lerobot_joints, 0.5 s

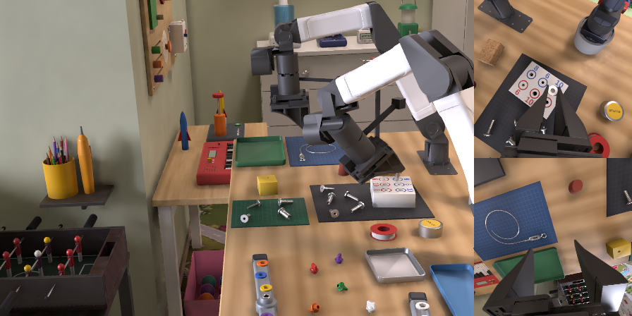R joints 0 27 73 82 89 1, 399 -295 115, -4 2 -100, 1 100 2, 75. L joints 42 27 93 73 53 58, 206 -11 96, -54 -33 -78, -38 92 -12, 17. Camera 428 1352 580, 9 -94 -32, -100 -8 -5
{"right_j1.pos": 0.2, "right_j2.pos": 27.1, "right_j3.pos": 72.7, "right_j4.pos": 82.4, "right_j5.pos": 88.9, "right_j6.pos": 0.7, "right_grip.pos": 100, "left_j1.pos": 42.1, "left_j2.pos": 26.6, "left_j3.pos": 92.9, "left_j4.pos": 73.4, "left_j5.pos": 52.7, "left_j6.pos": 57.9, "left_grip.pos": 22}

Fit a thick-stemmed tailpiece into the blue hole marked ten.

{"right_j1.pos": 0.2, "right_j2.pos": 27.1, "right_j3.pos": 72.7, "right_j4.pos": 82.4, "right_j5.pos": 88.9, "right_j6.pos": 0.7, "right_grip.pos": 100, "left_j1.pos": 40.3, "left_j2.pos": 26.6, "left_j3.pos": 97.7, "left_j4.pos": 72.6, "left_j5.pos": 48.8, "left_j6.pos": 68.3, "left_grip.pos": 9}
